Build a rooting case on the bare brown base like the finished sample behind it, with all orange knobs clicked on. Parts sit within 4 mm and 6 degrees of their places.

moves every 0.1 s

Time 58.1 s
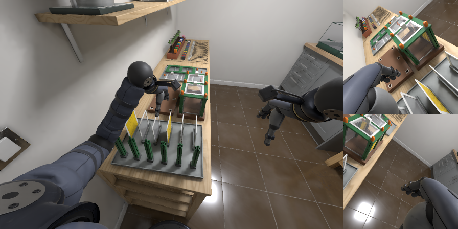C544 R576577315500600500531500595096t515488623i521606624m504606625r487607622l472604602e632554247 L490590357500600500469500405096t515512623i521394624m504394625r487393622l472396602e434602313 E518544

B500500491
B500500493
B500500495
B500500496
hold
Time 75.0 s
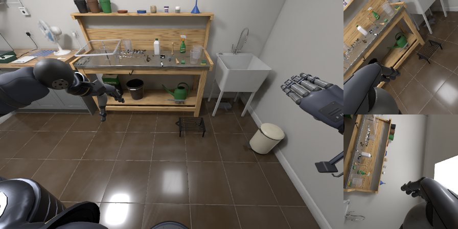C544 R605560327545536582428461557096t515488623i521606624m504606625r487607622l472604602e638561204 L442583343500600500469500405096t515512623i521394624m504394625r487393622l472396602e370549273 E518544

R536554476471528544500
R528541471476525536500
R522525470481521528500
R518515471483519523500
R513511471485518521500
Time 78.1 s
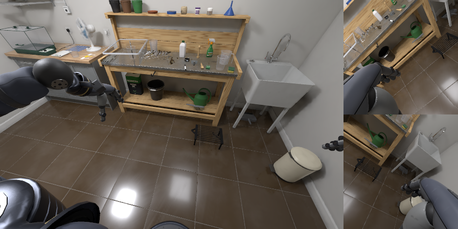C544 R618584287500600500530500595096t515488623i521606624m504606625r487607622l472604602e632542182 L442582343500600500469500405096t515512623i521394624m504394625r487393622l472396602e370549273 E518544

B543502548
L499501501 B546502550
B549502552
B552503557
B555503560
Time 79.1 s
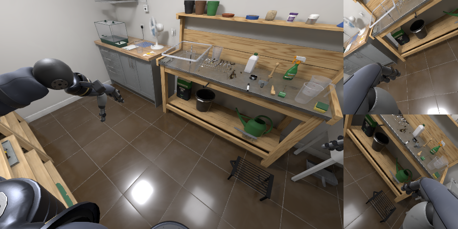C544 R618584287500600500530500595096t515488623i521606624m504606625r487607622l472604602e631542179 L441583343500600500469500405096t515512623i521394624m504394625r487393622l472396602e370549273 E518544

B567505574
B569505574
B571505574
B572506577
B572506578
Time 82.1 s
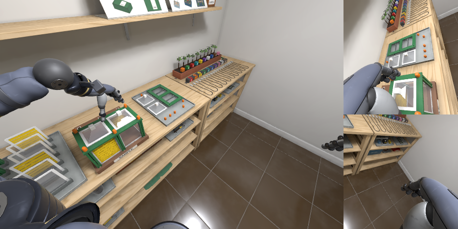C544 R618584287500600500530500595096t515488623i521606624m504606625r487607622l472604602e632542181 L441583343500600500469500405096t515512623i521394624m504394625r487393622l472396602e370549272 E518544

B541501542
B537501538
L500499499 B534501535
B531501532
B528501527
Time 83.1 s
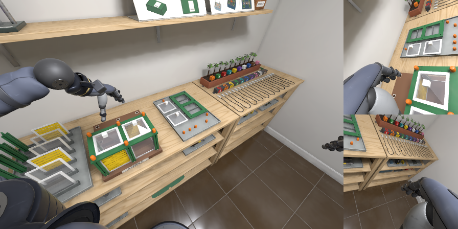C544 R618584286500600500530500595096t515488623i521606624m504606625r487607622l472604602e633542185 L442583343500600500469500405096t515512623i521394624m504394625r487393622l472396602e370549272 E518544

B506500508
B503500505
hold
hold
hold
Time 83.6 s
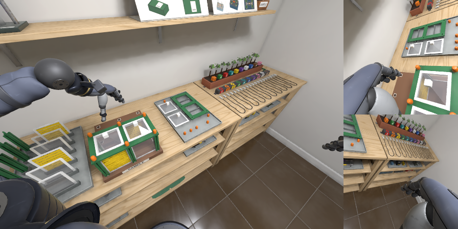C544 R618584286500600500530500595096t515488623i521606624m504606625r487607622l472604602e633542186 L442583343500600500469500405096t515512623i521394624m504394625r487393622l472396602e370549273 E518544

R500500500500501500500
hold
hold
hold
hold
B501500502
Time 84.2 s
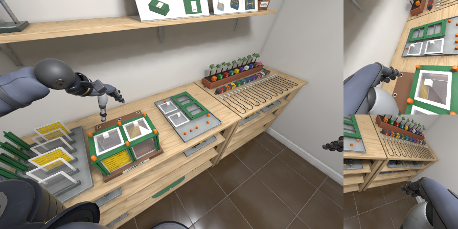C544 R618584286500600500531500595096t515488623i521606624m504606625r487607622l472604602e633542186 L442583343500600500469500405096t515512623i521394624m504394625r487393622l472396602e370549273 E518544

B505500511
B510500524
L499501502 B516501538
R499501504 B522501549
B526501558
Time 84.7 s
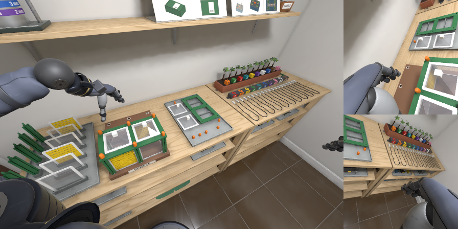C544 R618584287500600500531500595096t515488623i521606624m504606625r487607622l472604602e633542187 L442583344500600500470500405096t515512623i521394624m504394625r487393622l472396602e370549273 E518544

R499500503 L499501502 B529501564
B530502570
B531502572
L498500499 B530502570
B528502565
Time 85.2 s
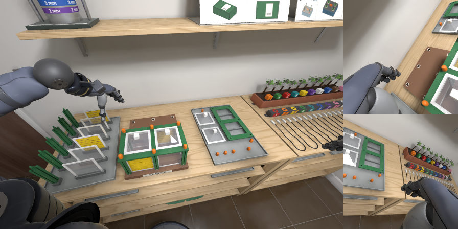C544 R618584287500600500531500595096t515488623i521606624m504606625r487607622l472604602e634542186 L441583343500600500469500405096t515512623i521394624m504394625r487393622l472396602e370549272 E518544

B524501558
B520501547
L501499498 B515501536
B509501523
R501500497 L501499499 B503500509
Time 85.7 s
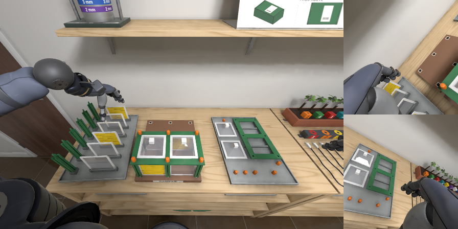C544 R618584287500600500531500595096t515488623i521606624m504606625r487607622l472604602e634542186 L442583343500600500469500405096t515512623i521394624m504394625r487393622l472396602e370549272 E518544

hold
L501499498
R500499499
hold
hold
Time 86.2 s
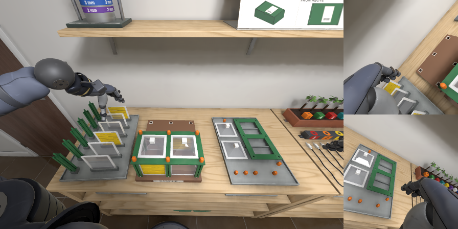C544 R618584286500600500531500595096t515488623i521606624m504606625r487607622l472604602e633542186 L442583343500600500470500405096t515512623i521394624m504394625r487393622l472396602e370549273 E518544

hold
R500500499
hold
hold
hold
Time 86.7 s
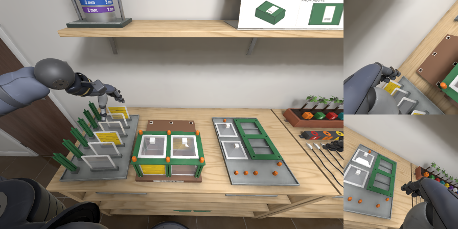C544 R618584286500600500531500595096t515488623i521606624m504606625r487607622l472604602e633542186 L442583343500600500469500405096t515512623i521394624m504394625r487393622l472396602e370549273 E518544

Li499500500m500508500r500502501
Li497500500m500530494r500525500l501510505
Li495500500m501553474r501555484l504540505
Li495500500m502552453r502560458l507562484
Lm502531457r502540446l506553457
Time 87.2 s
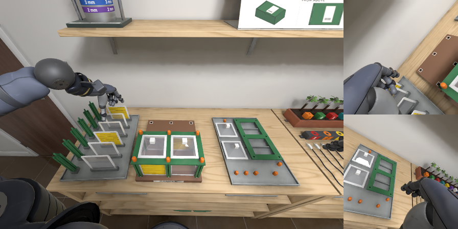C544 R618584286500600500531500595096t515488623i521606624m504606625r487607622l472604602e633542186 L442583343500600500469500405076t515512623i517395624m505446601r488446606l476436607e370549273 E518544

Lm501510474l503526456
Ll500503472
Lr500500495l500500492
Ll501500498
Ll501500498
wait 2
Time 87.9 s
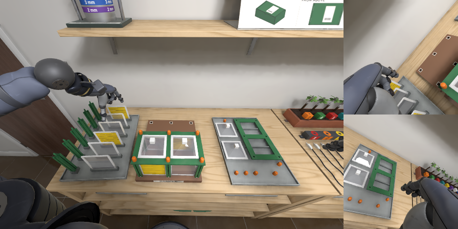C544 R618584286500600500531500595096t515488623i521606624m504606625r487607622l472604602e633542186 L442583343500600500469500405072t515512623i515395624m506456575r490460566l479461561e370549273 E518544

hold
hold
L494503498500503500500t500498500i500504501
L486506495500507500500t500490502i500516502
L477510491500511500500t500488501i500517501
L471513488500515500500t500485501i500513501
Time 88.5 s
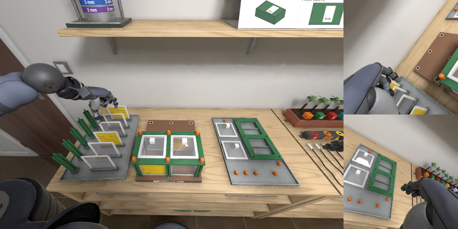C544 R618584286500600500531500595096t515488623i521606624m504606625r487607622l472604602e633542185 L435586341499600500458500409054t515502625i515411625m506456575r490460566l479461560e368548265 E518544

L466516487500517500500t500489500i500511500
L464517487500518500500t500488500i500512500
L463517487500519500500t500488500i500511500
L463517487500519500500t500489500i500505500e500503475
L463518486500519500500t500495500e500507479
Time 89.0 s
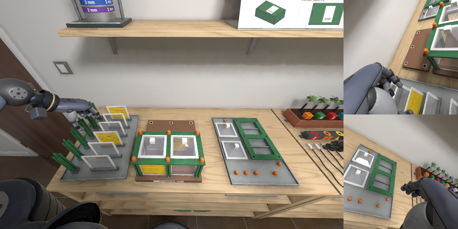C544 R618584286500600500531500595096t515488623i521606624m504606625r487607622l472604602e633542186 L415596333500600500430500429029t515484625i515424626m506456575r490460566l479461560e367546246 E518544

L463518486500520500500t500490499i501514498m500500498r500499499l500500498
L463518486500520500500t499500500i500503500m500500499r501500500l500500499
L464518486500519500500t500499500i500502500
L464517486500519501500t500500501i499495500m500500501r500500501
L464517486500519501500t500498500
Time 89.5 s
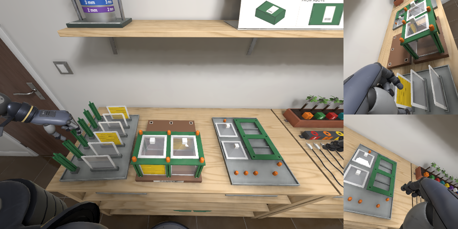C544 R618584286500600500531500595096t515488623i521606624m504606625r487607622l472604602e633542186 L395605325500600500409500458024t515481625i515427625m506456574r490460566l479461559e367549241 E518544

L464518485500519500500
L464518485500519500500
L466517486500518501500
L470515487500517501500
L477511490500513500500
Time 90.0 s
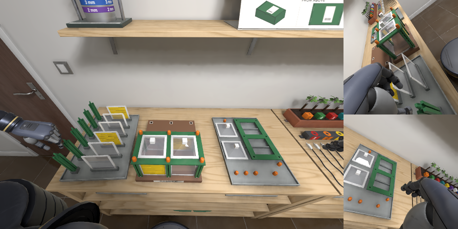C544 R618584286500600500531500595096t515488623i521606624m504606625r487607622l472604602e634542186 L377614318500600500401500490023t515480624i515426625m506456574r490460566l479461559e367551244 E518544

L484508493500509500500
L491504496
hold
hold
hold
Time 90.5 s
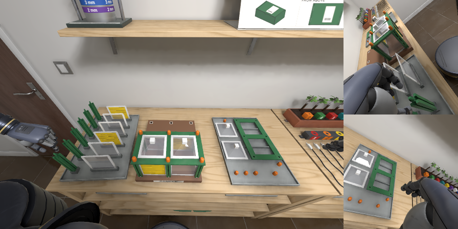C544 R618584286500600500531500595096t515488623i521606624m504606625r487607622l472604602e633542186 L374616316500600500400500495023t515480624i515426625m506456574r490460566l479461559e367551245 E518544

L501505500500501501500
L500511500
L500516500
L500520500
L501521500
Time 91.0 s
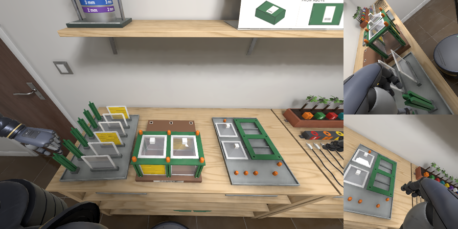C544 R618584286500600500531500595096t515488623i521606624m504606625r487607622l472604602e633542186 L374624316500600500400500496023t515480624i515426625m506456574r490460566l479461559e367551247 E518544

L500519499t500495500i500503501
L500514500e501505502
L500509500t500495500i500504500
L500505500t500495500i500506500
Lt500496500i500507500
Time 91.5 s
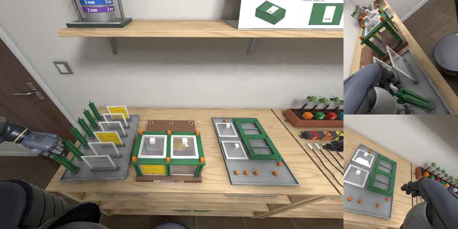C544 R618584286500600500531500595096t515488623i521606624m504606625r487607622l472604602e633542186 L374630316500600500400500496014t515473624i515431626m506456574r490460566l479461559e367553249 E518544

Lt500496500
Lt500496500i500507500
Lt500496500i501507500
Lt500500499i500503499
Lt501487496i502514495m500500498r500500498l500500499
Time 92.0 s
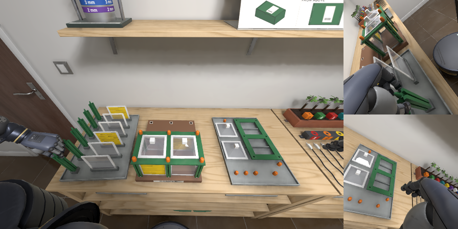C544 R618584286500600500531500595096t515488623i521606624m504606625r487607622l472604602e633542186 L374629316500600500400500496009t515471625i516437626m506456574r490460566l479461559e367553249 E518544

Lt502473490i504525489m500500497r500500497l501500498
L500499500t504464484i506532484l501499497
L500495500m500500497r500500497
L501489500i506532484m500500497r500500497l501499497
L501481500m500500497
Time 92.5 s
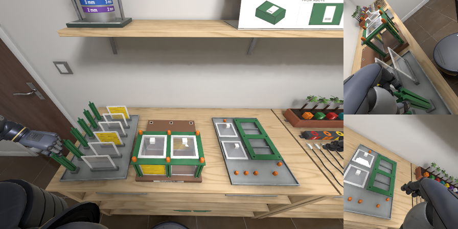C544 R618584286500600500531500595096t515488623i521606624m504606625r487607622l472604602e633542186 L374626316500600500400500496006t515468624i516439625m506456570r490460562l479460555e367553248 E518544

L502474501m500500497r500500497l500500498
L504467503i506533483m500500497l500500498
L507461506
L511456508t505467485m500500497r500499497l500499498
L513453510
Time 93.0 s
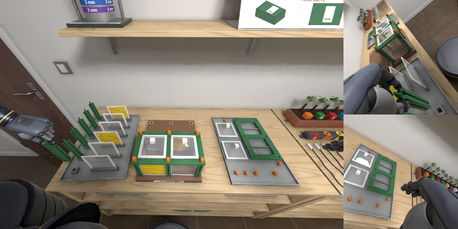C544 R618584286500600500531500595096t515488623i521606624m504606625r487607622l472604602e634542186 L378606319499600500400499496006t515468624i515439625m506456566r490459558l479460552e367551245 E518544

L515452512499501499500
L519455513m500499498r500499499l500499499
L525464514
L532472516
L540481519m500500499r499499499
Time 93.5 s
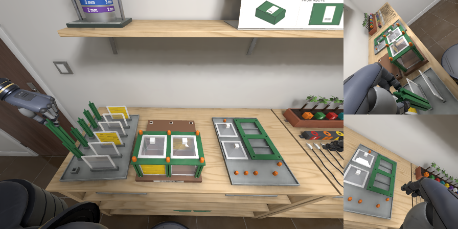C544 R618584286500600500531500595096t515488623i521606624m504606625r487607622l472604602e634542186 L392585327500600500400500497007t515468624i515439625m506455563r490458557l478458551e367550252 E518544

L545487521500501500500
L548490521
L548491521
L548492521501500499500
L548492521
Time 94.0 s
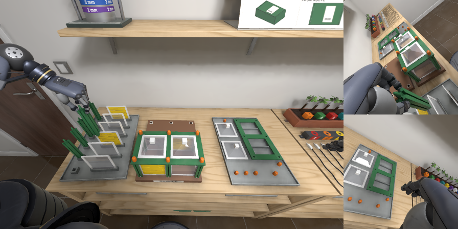C544 R618584286500600500531500595096t515488623i521606624m504606625r487607622l472604602e633542186 L418580339500600500400500498006t515468624i515439625m506455563r490458556l478458551e369550268 E518544

L548492521
L548491521
L548491521500501499500
L548491521
Re500501500 L548492521e521496538
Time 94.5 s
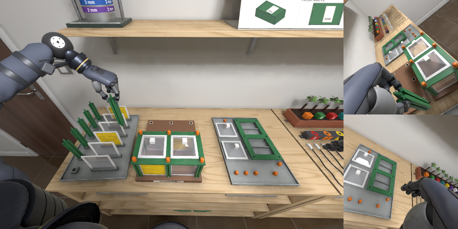C544 R618584286500600500531500595096t515488623i521606624m504606625r487607622l472604602e633542186 L444576350501600499400501499006t515468624i515439625m506455563r490458556l478458551e377551289 E518544

L548493519
L547498516
L547506513
L546516510
L544523506500501499500
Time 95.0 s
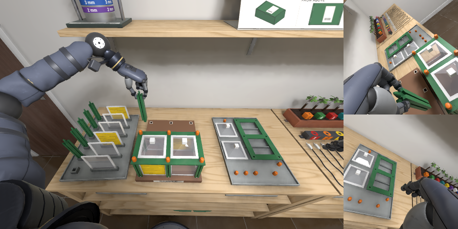C544 R618584286500600500531500595096t515488623i521606624m504606625r487607622l472604602e633542186 L470579358501600499400501499006t515468624i515439625m506455563r490458556l478458551e390550306 E518544

L543527504e520506520
L544529503e522506519
L544529502e524507519
L544529502e525509518
L544529503e528511518
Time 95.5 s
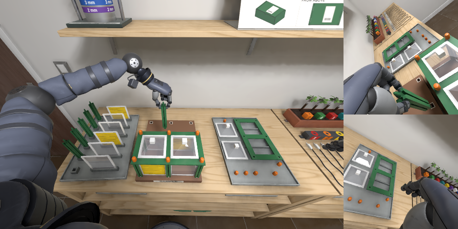C544 R618584286500600500531500595096t515488623i521606624m504606625r487607622l472604602e633542186 L494595360501600499400501500006t515468624i515439625m506455563r490458556l478458551e403554317 E518544

L544530503501501500500e531510518
L543530502
L543529502
L544529502500500499500
L544529503
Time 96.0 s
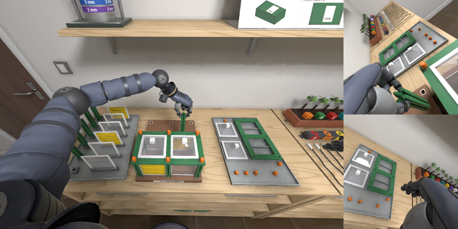C544 R618584286500600500531500595096t515488623i521606624m504606625r487607622l472604602e633542186 L518611361502600499400502501006t515468624i515439625m506455563r490458556l478458551e422561326 E518544

L541527503501500499500
L537525502e533510506
L528519501
L520512501
L510506501
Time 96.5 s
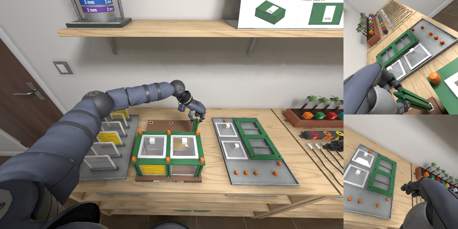C544 R618584286500600500531500595096t515488623i521606624m504606625r487607622l472604602e633542186 L534622362502600500400502501006t515468624i515439625m506455563r490458556l478458551e439566329 E518544

L502502500
hold
hold
hold
hold
L500501500
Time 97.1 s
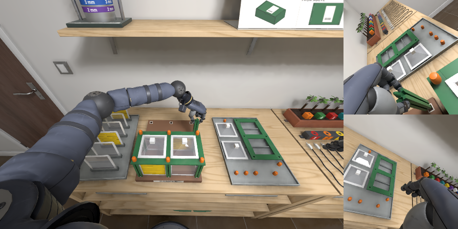C544 R618584286500600500531500595096t515488623i521606624m504606625r487607622l472604602e633542186 L534623363502600500400502501006t515468624i515439625m506455563r490458556l478458551e439567329 E518544

L500503500500500501500
L500505500500500502500
L500506501
L501508500
L501509500
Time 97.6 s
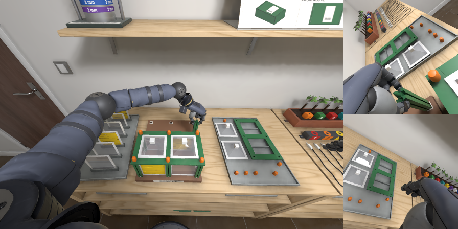C544 R618584286500600500531500595096t515488623i521606624m504606625r487607622l472604602e633542186 L534626363500600500400500501006t515468624i515439625m506455563r490458556l478458551e441568329 E518544

L500508500
L500507500
L500506500
L500505500
hold
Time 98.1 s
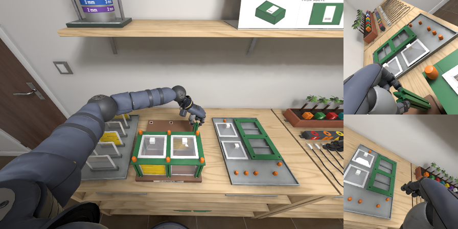C544 R618584286500600500531500595096t515488623i521606624m504606625r487607622l472604602e633542186 L535630363500600500400500501006t515468624i515439625m506455563r490458556l478458551e441570329 E518544

hold
hold
Lt503482494i503517494
Lt500499500i500501500
Lt500502500i500499500
Lt500503500i500498500
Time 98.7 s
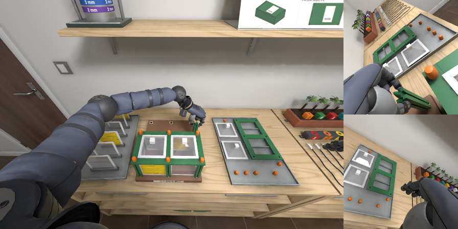C544 R618584286500600500531500595096t515488623i521606624m504606625r487607622l472604602e633542186 L535629363500600500400500501009t515470624i515437626m506455563r490458556l478458551e441570329 E518544

Lt500503500i500497500
Lt500507500i500492500m500500502r500501502l500501501
Lt500508500i500492500m500503504r501503503l500500503
Lt500506500m500500507r500501506l500501503
Lm500500506r500501504l501502506
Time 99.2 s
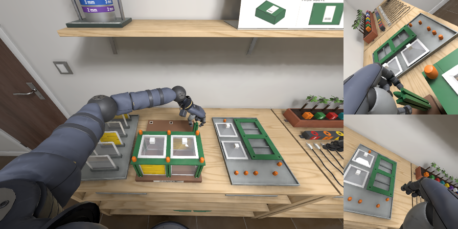C544 R618584286500600500531500595096t515488623i521606624m504606625r487607622l472604602e633542186 L535630363500600500400500501021t515479624i515428626m506457567r490460559l478459554e441570329 E518544

Lm500500506r500500503
L500496499m500500505r500500502l500500503
L500488499m500501503r500500502l500500502
L498478499m500500502r500500502
L495469498r500500502e493482503
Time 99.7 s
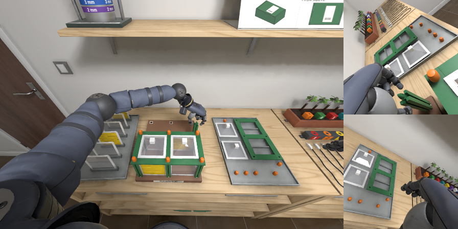C544 R618584286500600500531500595096t515488623i521606624m504606625r487607622l472604602e633542186 L534625363500600500400500501022t515479624i515427626m506457574r490460564l478461559e440568329 E518544

L489464496i499499500r500500502e486478502
L480464494l501500501
L469470493
L459478494
L452486495499499500500
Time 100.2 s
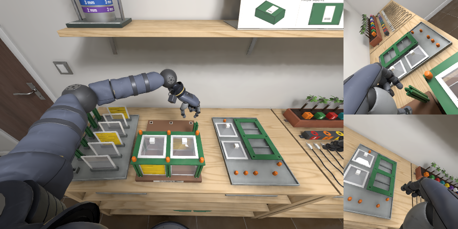C544 R618584286500600500531500595096t515488623i521606624m504606625r487607622l472604602e633542186 L521608360501600501400501501023t515479624i515426626m506457574r490460566l479461560e426559328 E518544

L447491496e456494484
L446494496
L446495496
L446496496
L445495497500499501500
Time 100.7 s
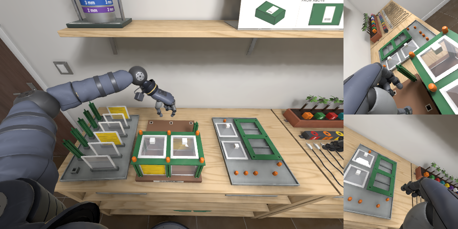C544 R618584286500600500531500595096t515488623i521606624m504606625r487607622l472604602e633542186 L492604357501600500400501500023t515479624i515426626m506457574r490460566l479461560e402558316 E518544

L445494497
L446495496e468492472
L446495497
L446494497
L446495496499499500500
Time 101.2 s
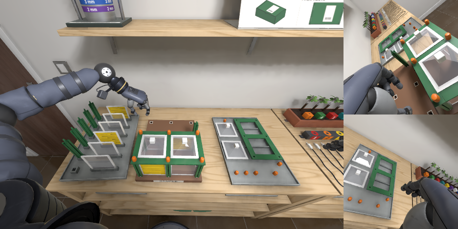C544 R618583286500600500531500595096t515488623i521606624m504606625r487607622l472604602e633542186 L462601356500600500400500499023t515479624i515426626m506457574r490460566l479461560e385555300 E518544

L446495496
L445495497
L445495497
L446498497500499501500
L447501497
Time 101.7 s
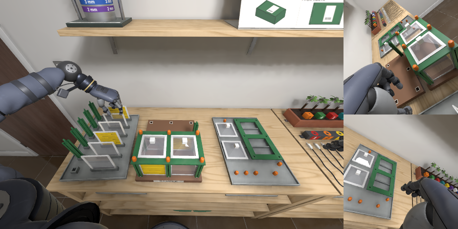C544 R618583286500600500531500595096t515488623i521606624m504606625r487607622l472604602e634542186 L432599354500600500400500497023t515479624i515426626m506457574r490460566l479461560e375553285 E518544

L447506497
L448511499
L448516499
L448518499500499500500
L449518499
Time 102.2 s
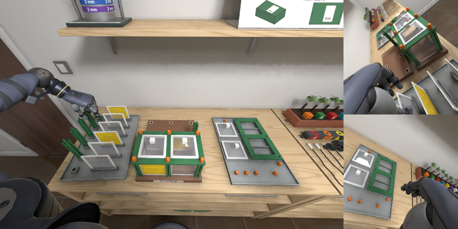C544 R618583286500600500531500595096t515488623i521606624m504606625r487607622l472604602e634542186 L403605352501600500400501497023t515479624i515426626m506457574r490460566l479461560e372552278 E518544

L449518499
L450517499
L454517499
L462514500500499501500
L471510500
